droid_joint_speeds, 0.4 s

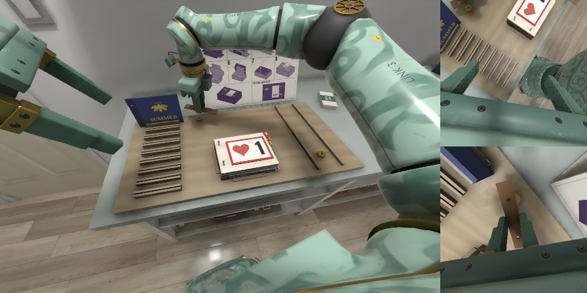R joints 120 18 -105 72 -109 102 -30, 623 -115 94, 5 -5 -100, 77 -64 7, 21. L joints 139 44 -89 119 149 -84 23, 415 68 266, 8 -46 -88, -99 -17 0, 110. Torso joints 196. Base. Head -21 51. Camera 203 -28 402, 58 -22 -78, -36 -93 0

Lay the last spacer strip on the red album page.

[0.16, 0.39, 0.20, 1.27, -0.21, 0.26, 2.15, 1.00, 0.00, -0.01, 0.00, 0.00, 0.00, 0.00, 0.00, 0.00, 0.000, 0.000, 0.000, 0.000, 0.00, 0.00]
